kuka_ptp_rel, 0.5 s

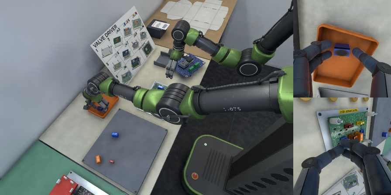R joints -3 7 104 0 -111 -86, 498 -107 71, 0 64 -77, 0 77 64, 0, tips 0 -5 142, 12 5 146, -12 5 146. L joints -2 41 42 -11 -44 -163, 762 208 8, -1 0 -100, 99 17 -1, 39, tips 0 29 146, 12 -27 146, -12 -27 146. Torso joints 698. Base. Camera 283 507 766, 30 -50 -81, -88 -46 -5

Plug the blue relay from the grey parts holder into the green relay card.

R: PTP_REL {A1 -0.02, A2 -0.05, A3 0.09, A4 -0.01, A5 -0.03, A6 0.02}
R: SET_thumb({thumb_x 0.0, thumb_y 26.4, thumb_z -17.2})
R: SET_index({index_x 0.0, index_y -21.6, index_z -12.4})
R: SET_middle({middle_x 0.0, middle_y -21.6, middle_z -12.4})
L: PTP_REL {A1 0.88, A2 -6.75, A3 19.99, A4 0.59, A5 -13.35, A6 -0.88}
L: GRIP(39.0)
